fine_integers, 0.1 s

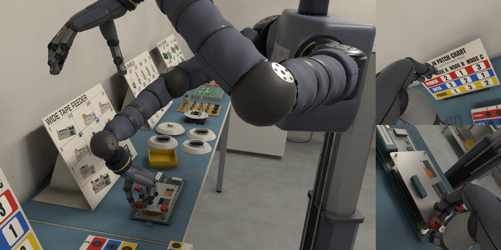R 454 -27 50, 0 0 -100, -96 -28 0, 17, tips 15 30 124, 24 62 125, 6 62 125, -10 40 66, -21 39 59. L 560 254 503, 0 0 -100, -100 0 0, 96, tips 15 12 123, 21 -106 124, 4 -106 125, -13 -107 122, -28 -104 102. Base. Camera 475 1068 699, -12 -93 -35, -99 10 7
45402,-2738,5038,25088,-18880,88,1705,1477,2977,12419,2373,6195,12533,645,6169,12544,-953,4045,6600,-2100,3921,5916,56013,25438,50258,22212,-22205,-1,9600,1509,1201,12308,2106,-10566,12423,400,-10620,12530,-1251,-10691,12154,-2811,-10438,10221,0,0,0

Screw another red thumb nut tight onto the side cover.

45386,-2806,4923,20242,-24092,45,0,1677,4477,12019,2273,5595,12333,545,5469,12244,-953,4045,6300,-2100,3921,5616,56014,25397,50267,22227,-22220,19,9600,1509,1201,12308,2106,-10566,12423,400,-10620,12530,-1251,-10691,12154,-2811,-10438,10221,-1,-9,0
